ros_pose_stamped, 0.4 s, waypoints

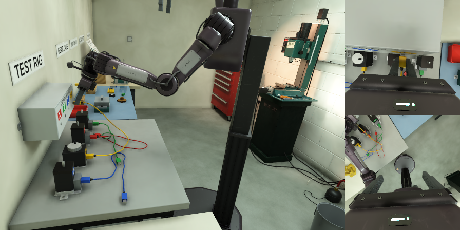R 375 24 644, 0 0 -100, 0 -100 0, 110. L 656 371 209, 35 22 -91, 51 -86 -1, 18. Base. Camera -16 1173 559, 23 -90 -37, -95 -28 8
right_pose: {position: {x: 0.3754, y: 0.0238, z: 0.6439}, orientation: {x: 1.000, y: 0.000, z: -0.001, w: 0.001}}
right_gripper: {position: 0.1100}
left_pose: {position: {x: 0.6559, y: 0.3713, z: 0.2093}, orientation: {x: -0.942, y: -0.258, z: -0.205, w: 0.059}}
left_gripper: {position: 0.0177}
base: {forward: 0.0000, left: 0.0000, turn_left: 0.000}

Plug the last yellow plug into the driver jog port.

right_pose: {position: {x: 0.3746, y: 0.0231, z: 0.6441}, orientation: {x: 1.000, y: 0.000, z: -0.001, w: 0.000}}
left_pose: {position: {x: 0.6702, y: 0.3795, z: 0.2125}, orientation: {x: -0.940, y: -0.257, z: -0.213, w: 0.062}}
left_gripper: {position: 0.0000}
base: {forward: -0.0003, left: -0.0002, turn_left: 0.000}
